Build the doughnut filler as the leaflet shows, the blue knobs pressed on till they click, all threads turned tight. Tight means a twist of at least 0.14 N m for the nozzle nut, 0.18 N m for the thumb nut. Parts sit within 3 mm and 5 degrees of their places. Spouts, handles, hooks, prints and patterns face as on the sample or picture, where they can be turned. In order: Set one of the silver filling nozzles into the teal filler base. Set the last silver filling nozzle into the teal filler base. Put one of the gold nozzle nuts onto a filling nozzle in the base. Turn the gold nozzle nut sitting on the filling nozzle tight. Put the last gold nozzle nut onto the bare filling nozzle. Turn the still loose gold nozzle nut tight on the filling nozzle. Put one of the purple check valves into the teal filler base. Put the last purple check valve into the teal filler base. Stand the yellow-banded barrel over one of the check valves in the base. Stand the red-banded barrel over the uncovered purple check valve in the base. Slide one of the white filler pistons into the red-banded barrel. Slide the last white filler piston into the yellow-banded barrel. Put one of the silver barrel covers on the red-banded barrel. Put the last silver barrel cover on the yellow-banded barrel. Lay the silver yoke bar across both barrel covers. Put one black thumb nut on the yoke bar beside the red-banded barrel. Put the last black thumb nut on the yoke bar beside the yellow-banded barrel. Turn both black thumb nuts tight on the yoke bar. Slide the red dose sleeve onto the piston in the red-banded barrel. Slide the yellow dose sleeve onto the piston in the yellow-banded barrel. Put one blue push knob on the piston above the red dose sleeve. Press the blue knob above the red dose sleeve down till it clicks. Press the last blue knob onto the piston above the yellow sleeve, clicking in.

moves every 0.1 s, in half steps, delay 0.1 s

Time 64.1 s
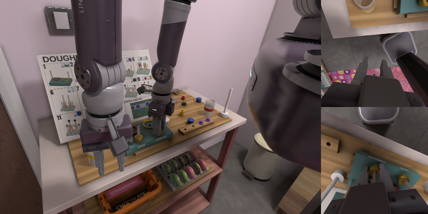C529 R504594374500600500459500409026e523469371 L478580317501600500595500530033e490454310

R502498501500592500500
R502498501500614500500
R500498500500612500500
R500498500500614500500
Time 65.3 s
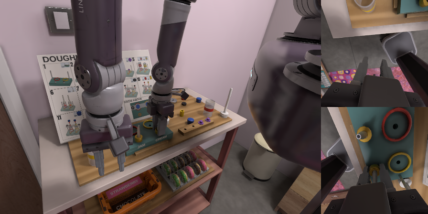C529 R504594374500600500458500591026e523470371 L478580317501600500595500530033e490454310

R500498500500614500500
R500498500499614502500
R500498500499614502500
R500498500500614500500
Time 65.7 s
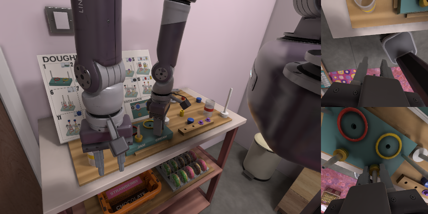C529 R504594374500600500548500588026e522469371 L478580317501600500595500530033e490454310

R500498500500612500500
R500498500499612502500
R500498500500612500500
R500498500500612500500
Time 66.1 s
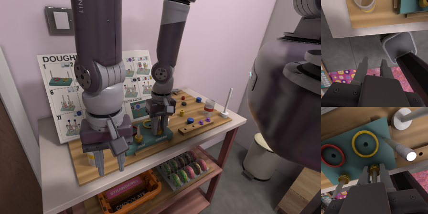C529 R504594374500600500594500534026e522469372 L478580317501600500595500530033e490454310

R500498500500616500500
R500498500502614501500
R500498500502614501500
R500498500500612500500
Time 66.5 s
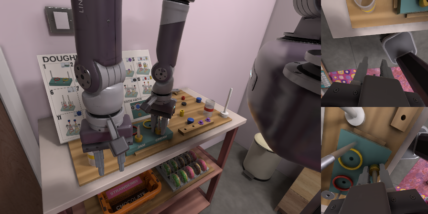C529 R504594374500600500583500444026e521469372 L478580317501600500595500530033e490454310

R500498500500612500500
R502498501500614500500
R502498501500604500500
R502498501500568500500
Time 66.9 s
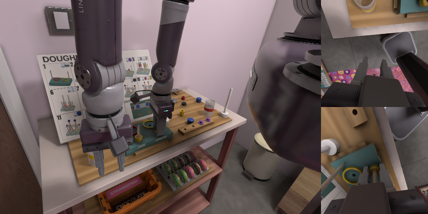C529 R504594374500600500518500402026e521469372 L478580317501600500595499530033e490454310

hold
R500498500500504500500
hold
hold
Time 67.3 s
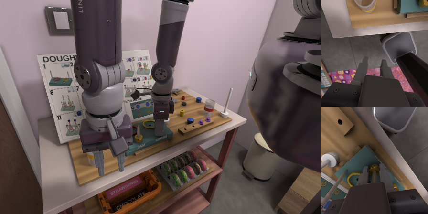C529 R504594374500600500506500400026e521469372 L478580317501600500595500530033e490454310

R500498500500500500510
R500498500500500500507
hold
hold
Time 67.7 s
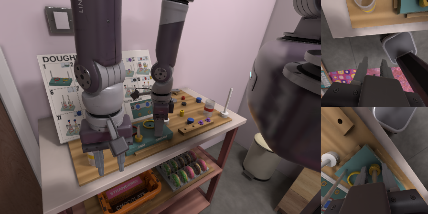C529 R504594374500600500506500400036e521469372 L478580317501600500595499530033e490454310

R504498500500492500500
R504498500499454502500
R503498499499412502500
R503500499500392500500
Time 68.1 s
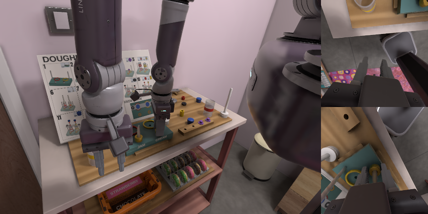C529 R504594374499600500538500407033e521469372 L478580317501600500595499530033e490454310

R502500501500388500500
R502498501500388500500
R502498501500386500500
R503498499500386500500
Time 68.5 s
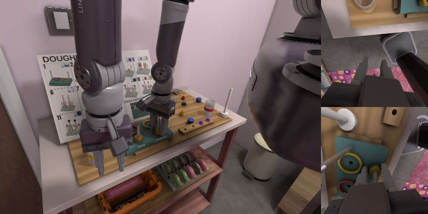C529 R504594375500600500594500465033e521469372 L478580317501600500595499530033e490454310

R503498499500386500500
R501498498500386500500
R503500499500388500500
R503500499499388502500
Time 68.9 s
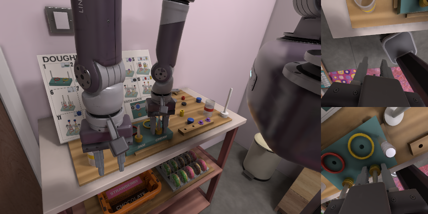C529 R504594374500600500594500535033e521469372 L478580317501600500595499530033e490454310

R502498501499386502500
R502498501500386500500
R502498501502388501500
R503498499502386501500
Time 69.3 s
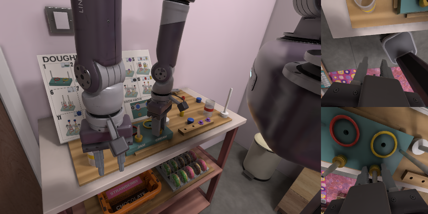C529 R504594374499600500528500596033e522469372 L478580317501600500595499530033e490454310

R503498499500386500500
R500498500500386500500
R502498501500386500500
R503498499500388500500
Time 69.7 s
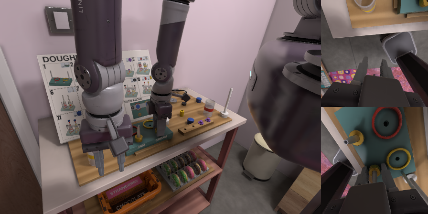C529 R504594374499600500456500590033e522469372 L478580317501600500595499530033e490454310

R503500499500388500500
R502500501502388501500
R502498501502386501500
R503498499500386500500
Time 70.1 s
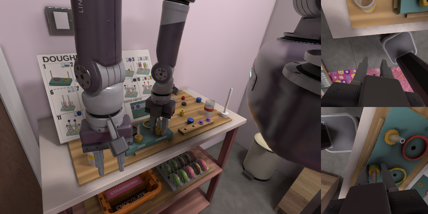C529 R504594375500600500402499519033e522469372 L478580317501600500595499530033e490454310

R503498499500388500500
R502498501500388500500
R500498500500388500500
R503498499500386500500
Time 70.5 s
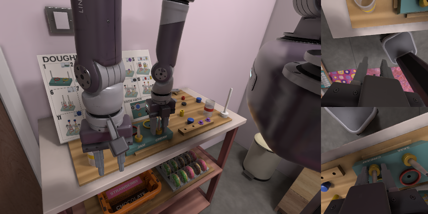C529 R504594375500600500420500440033e521469372 L478580317501600500595499530033e490454310

R503498499499394502500
R503498499499434502500
R502498501500476500500
hold
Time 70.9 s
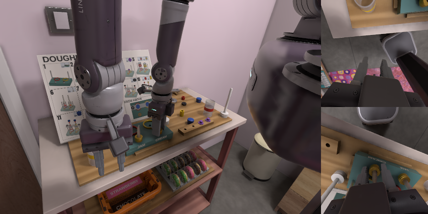C529 R504594374500600500459500409033e521469372 L478580317501600500595499530033e490454310

R500500500500500500467
hold
hold
R503498499
